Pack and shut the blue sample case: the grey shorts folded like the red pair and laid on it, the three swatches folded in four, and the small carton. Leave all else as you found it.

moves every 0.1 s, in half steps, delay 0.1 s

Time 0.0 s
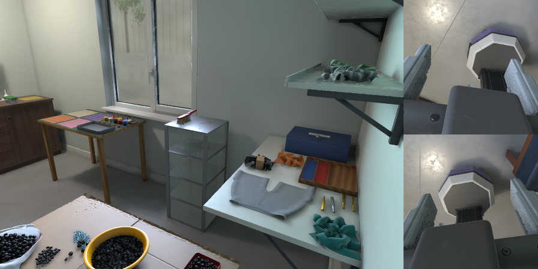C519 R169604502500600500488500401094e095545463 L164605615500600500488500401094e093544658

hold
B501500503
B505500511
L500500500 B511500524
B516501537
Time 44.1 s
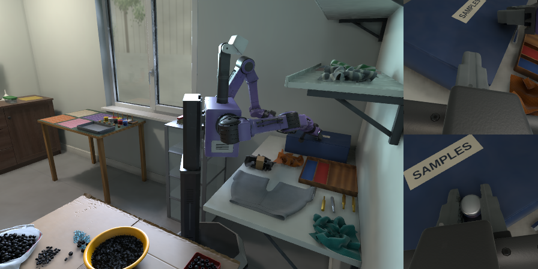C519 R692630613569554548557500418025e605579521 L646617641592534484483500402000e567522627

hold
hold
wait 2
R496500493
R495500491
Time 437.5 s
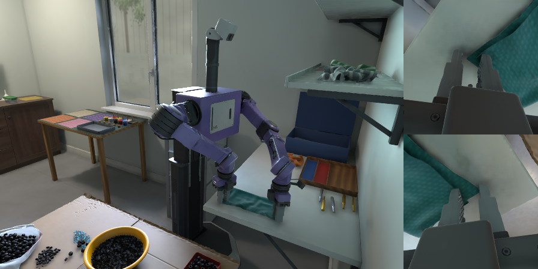C519 R528661480499600509413503451022e472556438 L580661450501600495497505600022e585596537

R481484491 L505484480487500497500
R486466494499500502504 L503466487494500500504
R491454496 L499452490
R493452498e461486511 L500452494500500500500
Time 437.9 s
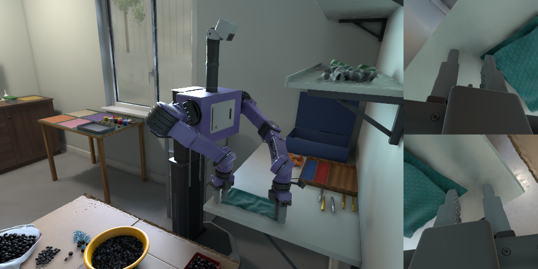C519 R524659478495600508413500451031e468555438 L581659446503599485497515599030e588596538

R496468499 L501466496
R498484499 L501484498
hold
hold
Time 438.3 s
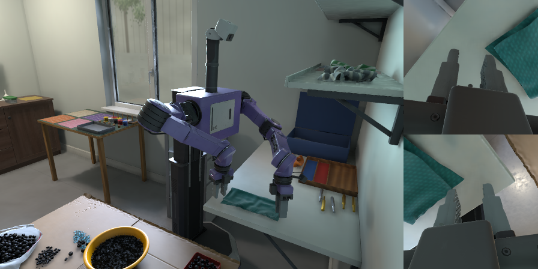C519 R523652478495600507413500451031e463553440 L581652445503599485497515599030e589593537

hold
R501486475498504499500 L490488525504488501500e518512514
R502474448493510498500 L481476551509478502503e536516525
R503462427490514494500 L472466570511468503500e548516532
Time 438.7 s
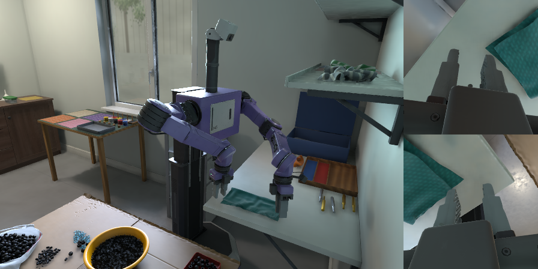C519 R523652477495600508413499451031e462553440 L581652445503599485497515599030e589593537

R502462425490516494503 L471464574512468505500e548508532
R502462425492516494500 L469464575512468505500e543502528
R501462423493516496500 L471464574514468506503e540496524
R498468418493516498500 L471464574514466505500e537490521
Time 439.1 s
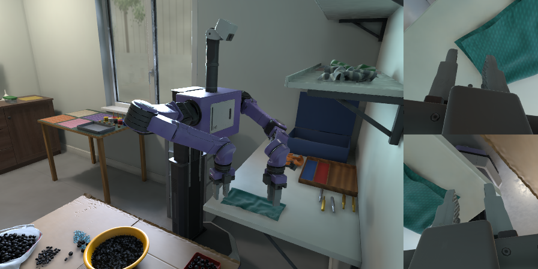C519 R523646465499600503409500458034e450555443 L576646457503600491479510597033e598596543

R493474413496518501500 L469466575514466505500e537484521
R490478410498518501500 L461476575511464503500e536484523
R489480414500518500500 L452490575507462502500e532490524
R492486442500512500500 L447500577505460503500e530496525
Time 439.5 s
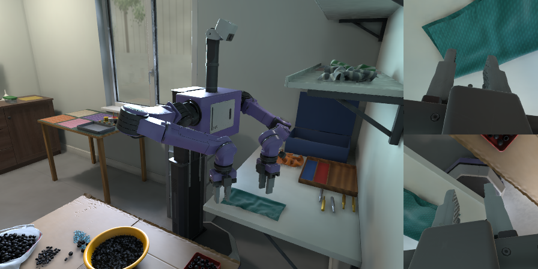C519 R522640449500600500405500469034e443559446 L570640471501600498457502590036e605594547

L447502577502460501500e527494524
R498498494 L447500577502460501500e527490522
L447500579502460501500e521486515
L445502578502460501500e518486514
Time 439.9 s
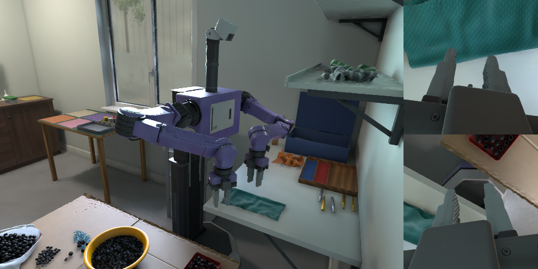C519 R521638441500600501403501475034e441561447 L561640484501600500437501578036e610593552

L445502578502460501500e515484510
L444502576500460500500e512482507
L449502572500462500500e509484504
L464502551500474500500
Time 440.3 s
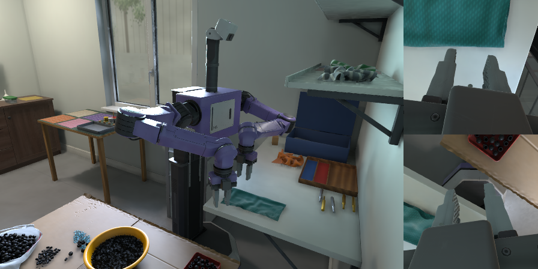C519 R521638441500600500403500475034e441561447 L551640497500600500420500560036e613590554

L483500528502486501500
hold
hold
hold
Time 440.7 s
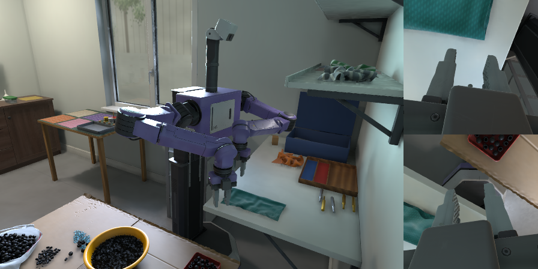C519 R521638441500600500403500474034e441561447 L546640504500600500413500550036e613588554

L486522485499500496500
L474542472496500495500
L462560461496500493500e451536464
L461562457494500493500e448542469
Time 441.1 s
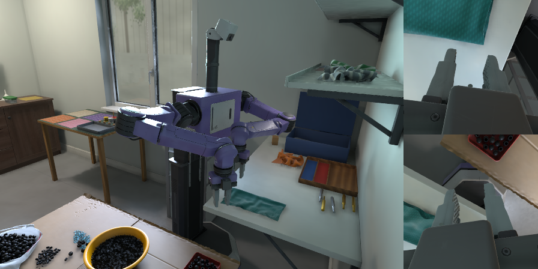C519 R522638441500600500403500475034e441561447 L544643502502600500413502550036e611589552

L459562457493500491500e443538468
L464560460493502491500e447534473
L474558474e460532484
L488556487e477532498
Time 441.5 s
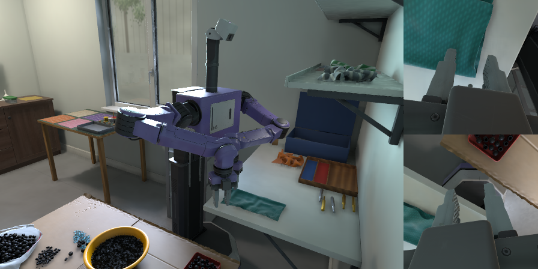C519 R521638441500600500403500475034e441561447 L538654494507600497414507550036e601596546

L497542497e491524505
L502526499
L500514500
L500510500498500501491
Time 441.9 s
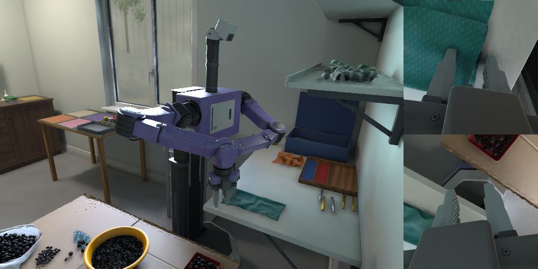C519 R521638441500600500403500474034e441561447 L536662493508600496414509550036e598600546

L502508499498500499500
L507506496496498495490
L511506493496498493500
L516506489495500491492
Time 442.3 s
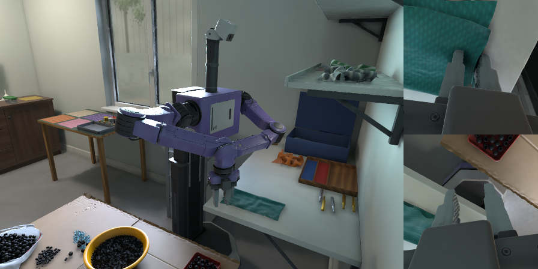C519 R521638441500600500403500475034e441561447 L536663493508600495414509550020e598601546

L518506489495500491500
L516506491495500491494
L518506491493498489494
L513506494495500491500
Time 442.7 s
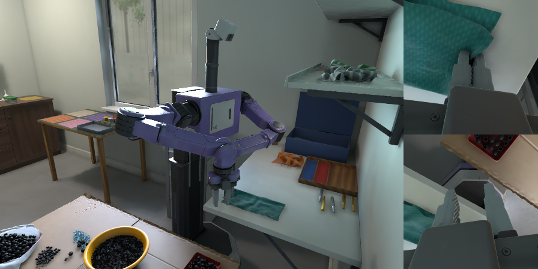C519 R521638441500600500403500475034e441561447 L538663491513599493415514550006e598599545

hold
L508506498
hold
hold
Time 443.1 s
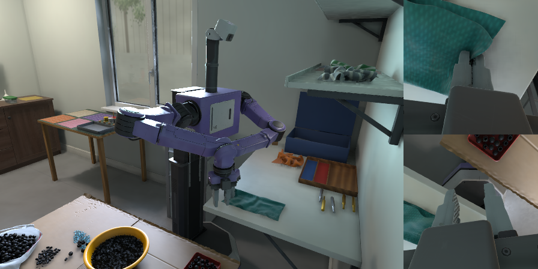C519 R521638441500600500403500475034e441561447 L539663491516598491415518550006e598598544

hold
L508482498503500503500e507498504
L511458495504500507500e514488505
L516442491507500509495e520478505
L520440490507500509500e519474503
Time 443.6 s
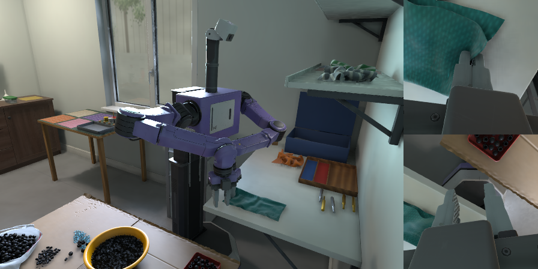C519 R521638441500600500403500474034e441561447 L540660490514599492415516550004e599598545

L527446486507502509500
L534450480505502509500
L543456476504502507500
L543462476504500507500e517484508
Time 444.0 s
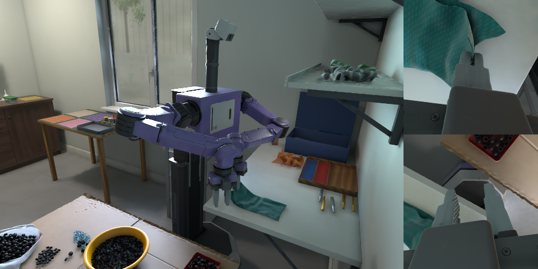C519 R521638441500600500403500474034e441561447 L544650488509600495414510551003e603593546

L533474483e512490507
Le505500505
hold
hold
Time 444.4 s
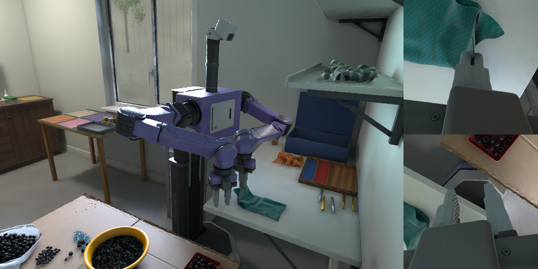C519 R522638441500600500403500474034e441561447 L550645485505600497414506551003e605591547

hold
hold
L522488488503502503500
L544478473505504505500
L563476464507504509500e512490507
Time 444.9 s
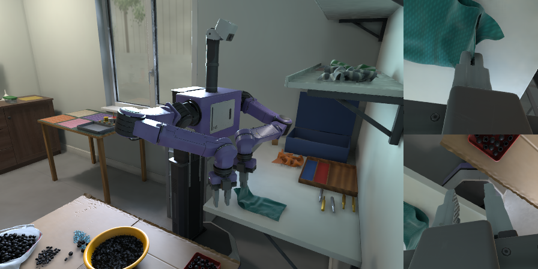C519 R521638441500600500403500475034e441561447 L552644484505600498415505552003e605591547

L565484463507504509500e508500508
L565494463505502509500e504508507
L565502463504502507500e501508504
L563510464504502507500e496510501
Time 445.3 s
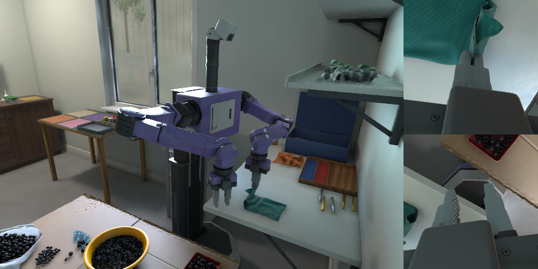C519 R522638441500600500403500475034e441561447 L563641477499600502416498553003e607590548

L561516466504502507500e493512498
L557524468504502507500
L552530471504502507500
L546536473504502507500
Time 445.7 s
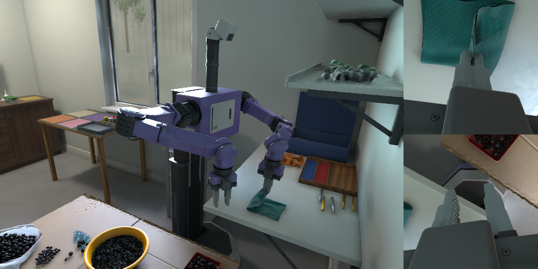C519 R521638441500600500403500474034e441561447 L574644471494600505416493554003e606592548

L543540476504502507500
L536546480504502507500e476518490
L529550484504502507500e473522491
L518554489504502507500
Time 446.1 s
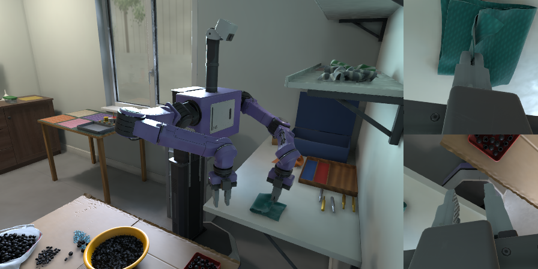C519 R521638441500600500403500474034e441561447 L582652467490599508418487555003e602594546

L512552492504500507500
L505538496
L504518499501500502500
hold
